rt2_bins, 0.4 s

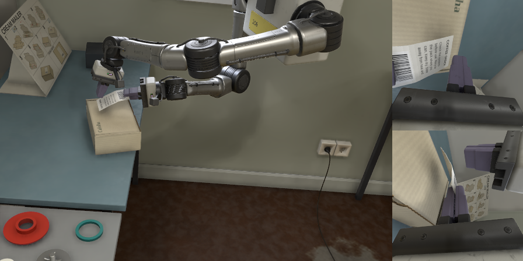R 547 -99 139, 95 -29 -14, 13 -4 99, 0. L 642 -99 161, 34 -3 -94, 94 -9 34, 0. Base. Camera 956 1243 965, -38 -73 -57, -91 40 10

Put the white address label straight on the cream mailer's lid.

0 130 136 128 128 128 129 255 128 128 128 128 128 128 255 128 128 128
